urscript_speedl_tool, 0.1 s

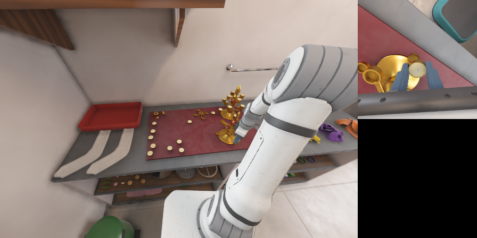R 348 587 420, -1 100 0, -68 -1 -74, 30. Base. Camera 691, 0 70 71, 100 0 0

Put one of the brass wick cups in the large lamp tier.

speedl(in_tool([0.005, -0.007, 0.007, 0.00, 0.00, 0.00]), a=5)
rq_move(255)
set_base([0.000, 0.000, 0.00])
